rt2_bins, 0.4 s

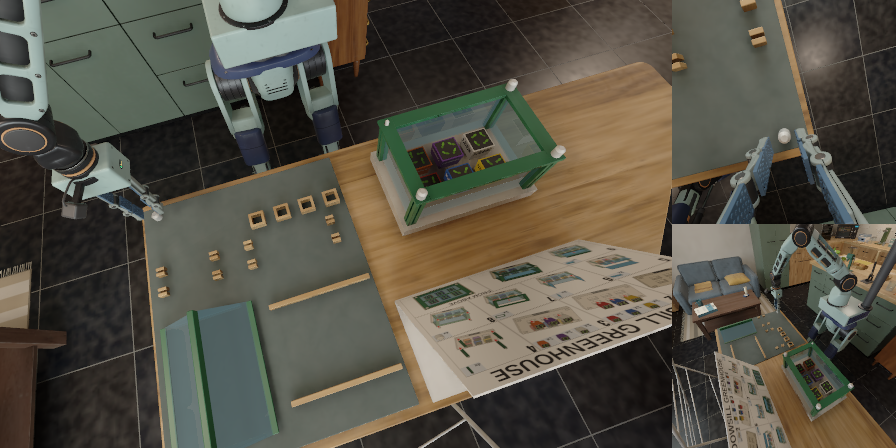R 338 -356 61, 0 0 -100, -1 -100 0, 33. Base. Camera 749 -22 673, -37 7 -93, 30 95 -4

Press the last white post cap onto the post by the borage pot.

0 129 128 107 128 128 130 194 128 128 128
